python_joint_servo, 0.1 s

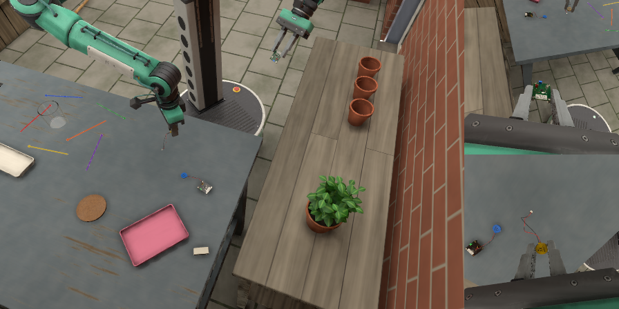R joints 28 71 -54 106 63 -74 -48, 452 -462 107, 0 -6 -100, -99 15 -1, 19. L joints 23 22 -44 117 -128 74 -23, 459 -36 214, 12 -69 -71, -98 -17 0, 29. Torso joints 822. Camera 1060 -678 902, -44 33 -84, 59 80 0
right.servo_j([0.483, 1.241, -0.946, 1.854, 1.098, -1.284, -0.832])
right.gripper.move(0.019)
left.servo_j([0.399, 0.377, -0.775, 2.045, -2.232, 1.290, -0.399])
left.gripper.move(0.029)
torso.move(0.822)

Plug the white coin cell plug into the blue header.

right.servo_j([0.481, 1.237, -0.947, 1.849, 1.094, -1.281, -0.833])
right.gripper.move(0.014)
left.gripper.move(0.019)
